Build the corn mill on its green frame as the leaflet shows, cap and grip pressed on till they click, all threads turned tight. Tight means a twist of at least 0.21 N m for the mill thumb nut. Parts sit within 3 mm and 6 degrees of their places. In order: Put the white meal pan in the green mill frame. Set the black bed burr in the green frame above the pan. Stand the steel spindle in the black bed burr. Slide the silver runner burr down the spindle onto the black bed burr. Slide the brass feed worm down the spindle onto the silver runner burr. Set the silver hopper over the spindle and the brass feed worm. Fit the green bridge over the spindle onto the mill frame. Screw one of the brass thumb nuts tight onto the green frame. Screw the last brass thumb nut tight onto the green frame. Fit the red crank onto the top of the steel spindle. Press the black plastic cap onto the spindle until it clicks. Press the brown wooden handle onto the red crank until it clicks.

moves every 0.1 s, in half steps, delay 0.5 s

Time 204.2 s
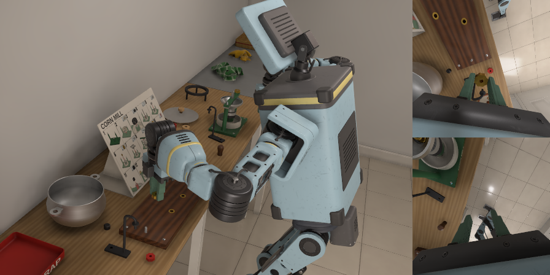C527 R592711726500600501598500521043e668655740 L487705540500600499559500419029e533657479

L547510595e427476582
L545510596e428478591
L544512594e434482599
L544508594e441484607
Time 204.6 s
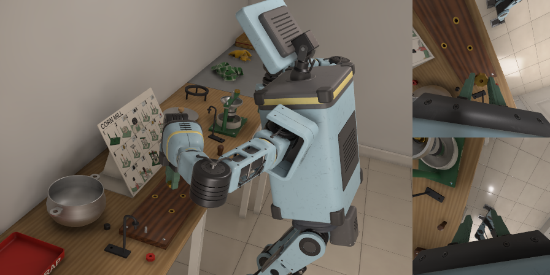C527 R592711726500600501598500521043e668655740 L498708561500600500553500415029e520653488

L545508596500500500500e447488617
L544512592e457492619
L541510586e468496611
L536504577e480496597
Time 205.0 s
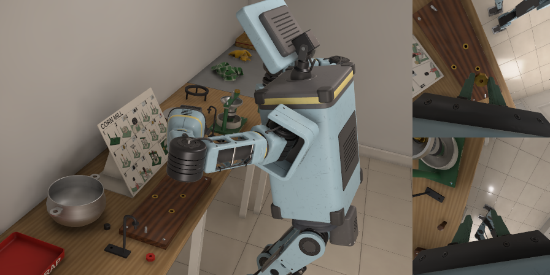C527 R592711726500600501598500521043e668655740 L506710579500600500552500415029e504648506

L531508564e488502581
L525502551e495498564
L519504537
L510502525
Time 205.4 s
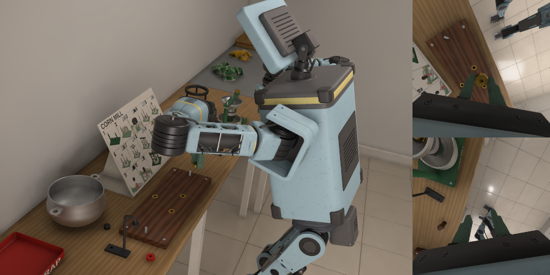C527 R592711726500600501598500521043e668655740 L517712602500600499552499415029e493645531

L504500511
hold
hold
hold
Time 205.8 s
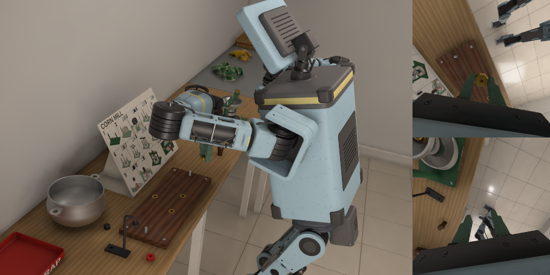C527 R592711726500600501598500521043e668655740 L524714617500600500552500415029e490645549

B501498500
B503494500
B506489500
B508485500
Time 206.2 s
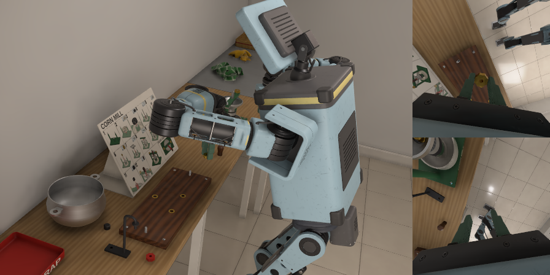C527 R592711726500600501598500521043e668655740 L525714620500600500552500415029e490645554

B510481500
B512477499
B513473499
L500500502 B515471500
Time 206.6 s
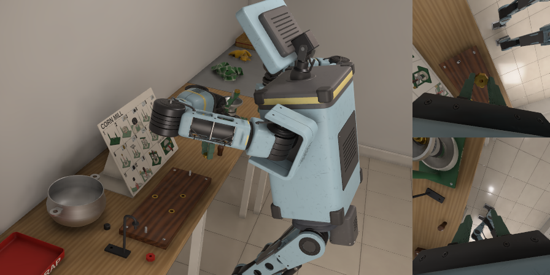C527 R592710728500600501598500521043e668655741 L525714621500600500552500415029e490645555

B517468500
B518466500
B518464499
B518463499
